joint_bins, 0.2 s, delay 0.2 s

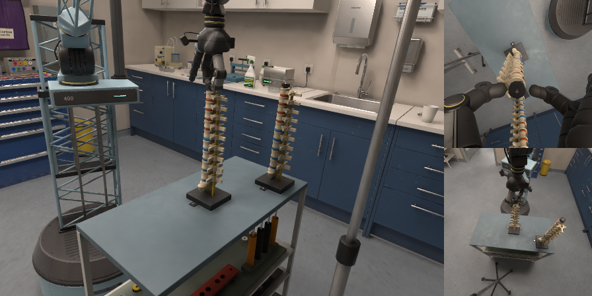R joints 2 35 43 86 -25 68 -126, 706 311 391, 0 0 -100, -98 18 0, 38, tips 0 -32 158, 30 124 157, 0 30 160, -30 125 157. Torso joints 572. Camera 1521 -140 557, -79 49 -36, 50 86 6

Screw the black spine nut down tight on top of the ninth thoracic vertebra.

135 133 141 128 119 132 73 64 128 128 128 128 128 128 128 128 128 128 128 128 128
